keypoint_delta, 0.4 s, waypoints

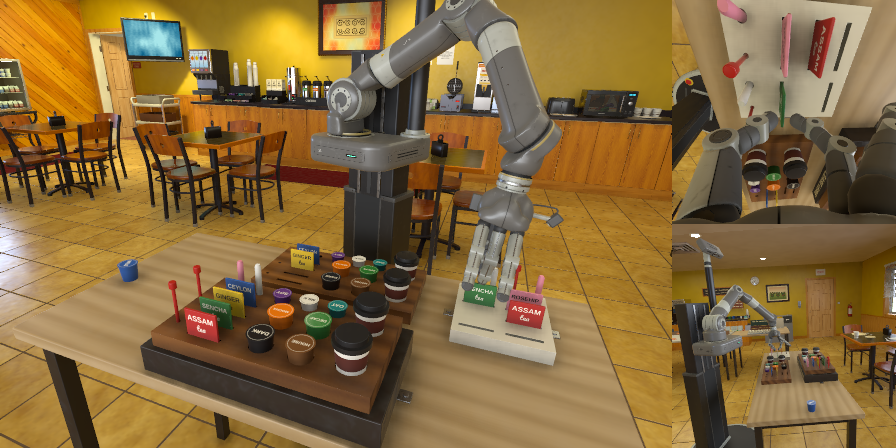R 310 373 713, -16 99 -4, -36 -10 -93, 15, tips 0 -20 176, 30 124 157, 0 18 178, -30 125 157. Base. Camera 478, 0 36 93, 100 -1 0

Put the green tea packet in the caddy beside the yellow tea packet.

R499522500495498487504500509t500507500i500500500m500493500r500499501 B500500500
